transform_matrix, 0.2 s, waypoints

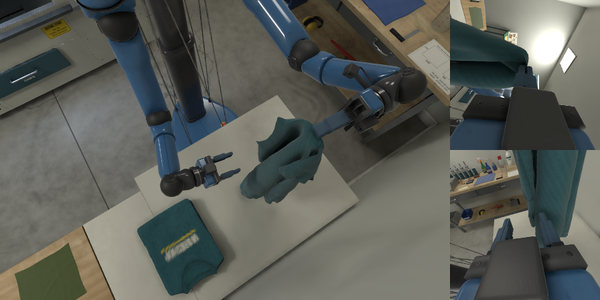R 573 -120 395, 14 95 -27, 99 -14 0, 54. L 681 25 739, -10 -99 -9, -1 -9 100, 2. Base. Camera 742 -258 1243, -25 16 -95, 53 85 0
right matrix: 0.040 0.990 0.136 0.573 0.266 -0.142 0.953 -0.120 0.963 -0.002 -0.269 0.395; gripper: 0.054
left matrix: 0.995 -0.006 -0.096 0.681 -0.097 -0.089 -0.991 0.025 -0.003 0.996 -0.089 0.739; gripper: 0.002
base: 0.000 0.000 0.000

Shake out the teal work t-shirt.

right matrix: 0.016 0.997 0.079 0.584 0.204 -0.081 0.976 -0.093 0.979 0.001 -0.205 0.409; gripper: 0.046
left matrix: 0.995 -0.006 -0.097 0.680 -0.097 -0.087 -0.992 0.024 -0.002 0.996 -0.087 0.740; gripper: 0.000
